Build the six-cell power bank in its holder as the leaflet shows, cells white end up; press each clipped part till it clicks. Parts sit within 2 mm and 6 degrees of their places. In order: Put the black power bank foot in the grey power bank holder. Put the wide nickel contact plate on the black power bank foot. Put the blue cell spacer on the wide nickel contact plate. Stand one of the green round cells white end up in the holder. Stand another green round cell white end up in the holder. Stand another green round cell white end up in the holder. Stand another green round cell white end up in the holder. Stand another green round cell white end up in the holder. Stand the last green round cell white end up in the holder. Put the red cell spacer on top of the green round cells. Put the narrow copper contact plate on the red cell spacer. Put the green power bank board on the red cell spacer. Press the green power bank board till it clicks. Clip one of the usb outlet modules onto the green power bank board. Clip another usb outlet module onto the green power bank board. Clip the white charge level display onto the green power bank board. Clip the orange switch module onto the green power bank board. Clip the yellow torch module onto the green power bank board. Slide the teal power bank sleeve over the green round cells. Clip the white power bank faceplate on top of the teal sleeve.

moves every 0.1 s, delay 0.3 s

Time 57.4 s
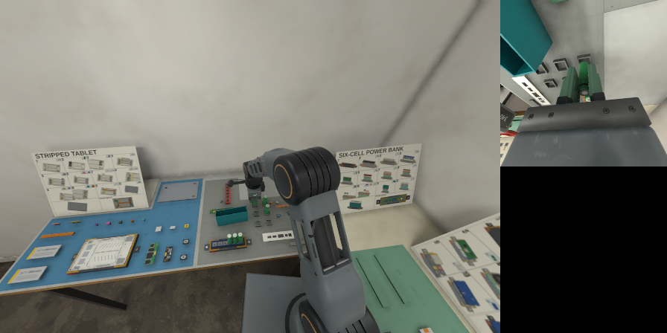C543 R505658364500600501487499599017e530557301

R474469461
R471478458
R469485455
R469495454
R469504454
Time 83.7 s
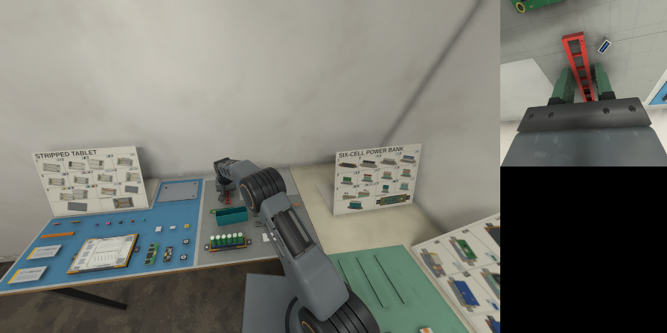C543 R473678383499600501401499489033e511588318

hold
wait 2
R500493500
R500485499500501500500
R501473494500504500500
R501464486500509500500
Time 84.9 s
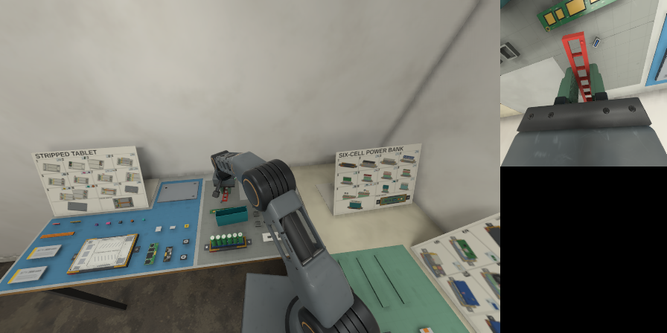C543 R474660373499600501401499513022e514571309

R504490450499534500500
R504494450499535500500
R504496450499535500500
R505500451499534500500
R504503452499534500500
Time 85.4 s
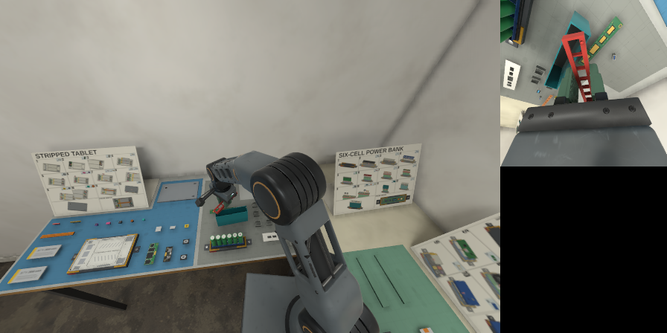C543 R477652344499600501431499573022e520555292

R504506456500531500500
R504507461500527500500
R503507473499520500500
R501506484499512500500
R500503493500505500500
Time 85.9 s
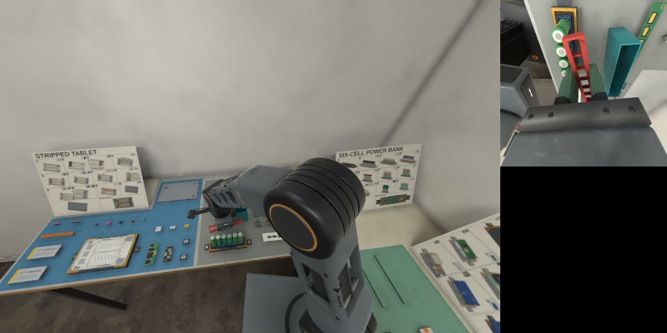C543 R479654321499600501480499598022e524548279

R500501497500502500500
hold
hold
hold
R501502500
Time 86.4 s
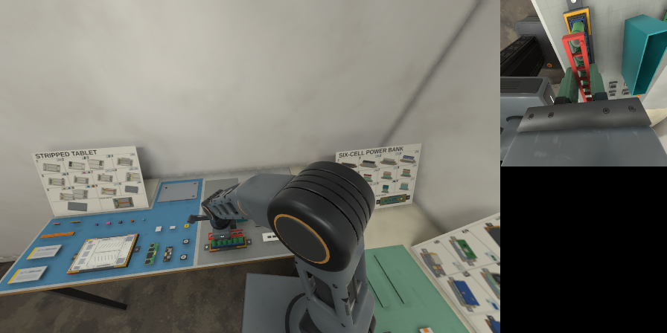C543 R479656318499600501488499599022e524547277

R500505500
R500507500
R500506500
R500506500
R500506500
R500504500
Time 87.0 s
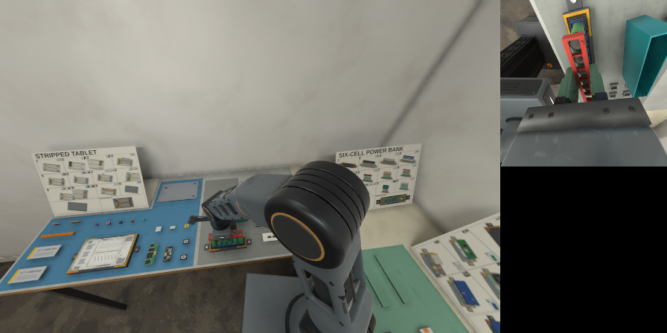C543 R479658318499600500487500599022e523548278

hold
hold
R500500500500500500510
R500500500500500500509
hold
hold
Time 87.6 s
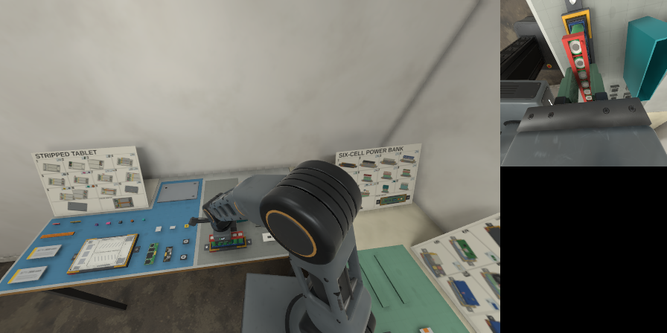C543 R479660318499600500487499599022e522549279

hold
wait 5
R500493500
R501486501500500500492
R503482502
R507482505
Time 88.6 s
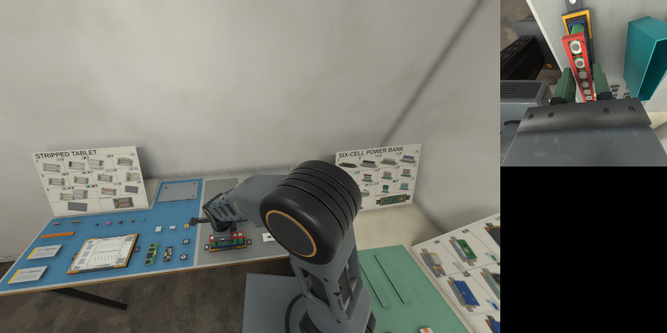C543 R479659318499600500487499599031e523548279

R518488513
R530495521
R539501527
R543505530
R544509531
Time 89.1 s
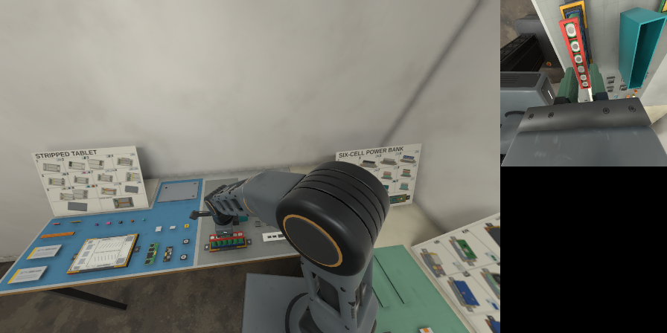C543 R484652322499600500487499599023e529546277

R545511531
R544511531
R544512531
R544514531
R544514531
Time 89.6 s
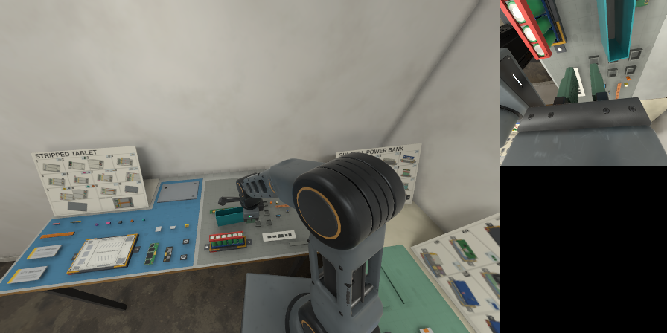C543 R509656340499600500487500599023e534547285

R544515531
R544516531
R540516528
R536515525
R526513519
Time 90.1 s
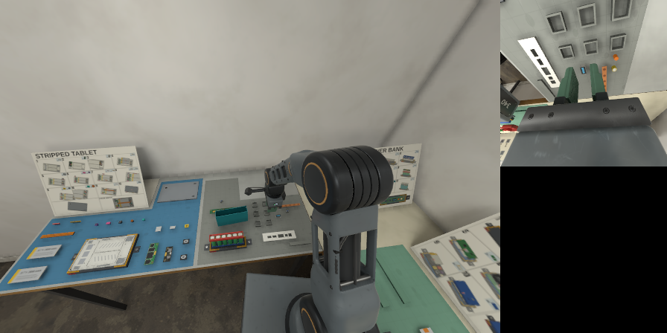C543 R532663357499600500487499599023e541553298

R516510512
R507505506
hold
hold
R500500500500499500500
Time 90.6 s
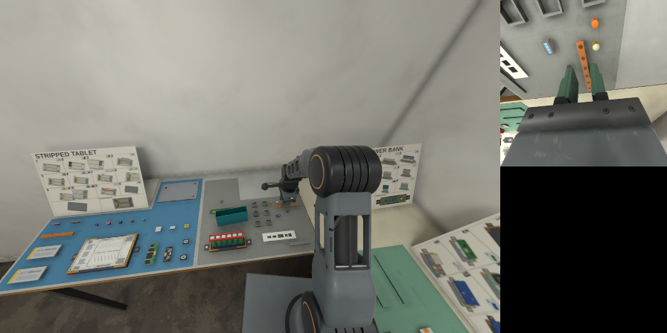C543 R545669365500600501487499599023e546559306

hold
hold
hold
R504504500500500500496
R509509499
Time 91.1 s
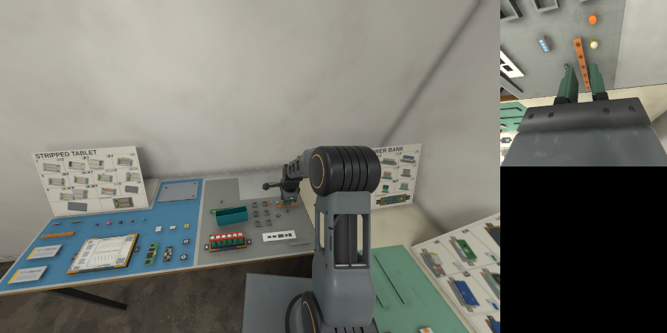C543 R545669365500600501487499599023e546559306

R509515500
R506518500
R502515500
R500509500
hold
R500501500
